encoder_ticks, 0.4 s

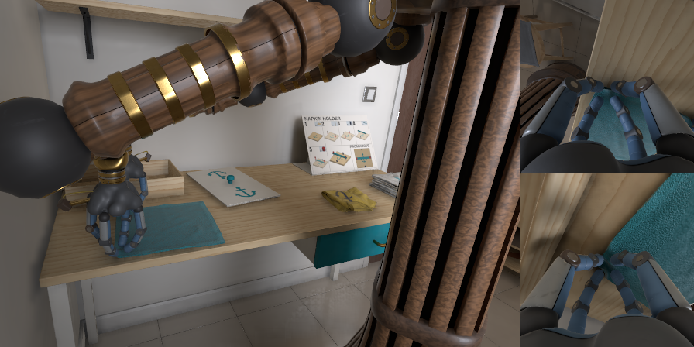R joints -5 68 -87 46 72 -77 -87, 773 128 25, 0 0 -100, -76 65 0, 27, tips 0 -23 179, 23 0 179, 0 23 179, -23 0 179. L joints 62 67 -108 107 62 -81 -99, 595 293 27, 0 0 -100, 87 50 0, 27, tips 0 23 179, 23 0 179, 0 -24 178, -23 0 179. Torso joints 423. Base. Camera -69 766 498, 46 -83 -32, -86 -50 7
1993,2822,1062,2569,2862,1173,1055,27,0,-23,179,23,0,179,0,23,179,-23,0,179,2753,2814,820,3268,2758,1128,919,27,0,23,179,23,0,179,0,-24,178,-23,0,179,423,0,0,2048

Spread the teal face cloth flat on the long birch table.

1993,2822,1062,2569,2862,1173,1055,6,0,-14,175,10,0,173,0,12,173,-11,0,173,2753,2814,820,3268,2758,1128,919,24,0,22,178,22,0,179,0,-23,179,-22,0,179,423,0,0,2048
